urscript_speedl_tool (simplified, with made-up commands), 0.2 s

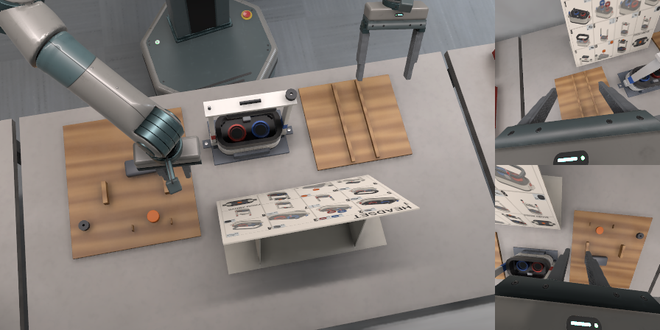R -138 1032 301, 0 100 0, -99 0 -13, 38. L 349 996 541, 2 82 -58, -100 0 -5, 105. Camera 1218, 2 95 30, 100 -2 0

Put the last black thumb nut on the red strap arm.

right: speedl(in_tool([0.031, 0.260, 0.113, 0.00, -0.01, -1.25]), a=5)
right: rq_move(173)
left: speedl(in_tool([0.000, 0.000, 0.000, 0.00, 0.00, 0.00]), a=5)
left: rq_move(46)
